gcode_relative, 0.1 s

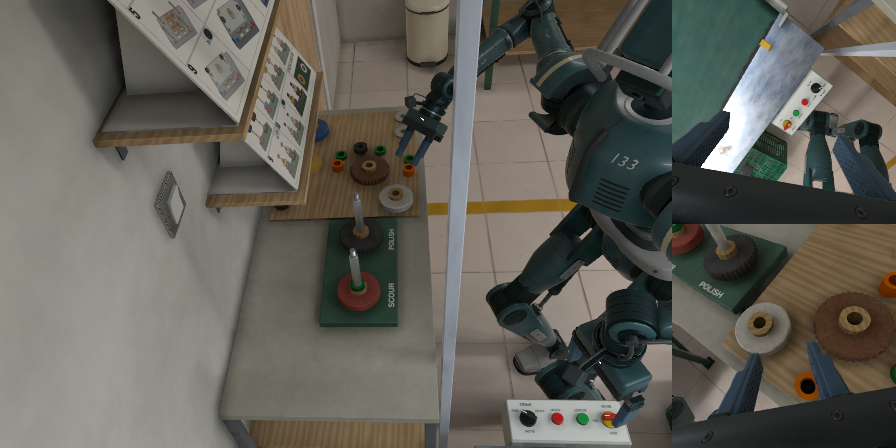R 355 -413 893, 65 28 -71, 38 -92 -1, 48. L 349 361 1012, 0 0 -100, 0 -100 0, 110. Base. Camera 781 654 1906, -13 -66 -74, -94 31 -12

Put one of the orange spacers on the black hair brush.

T1 G91 G1 X-3.6 Y-5.6 Z-9.2
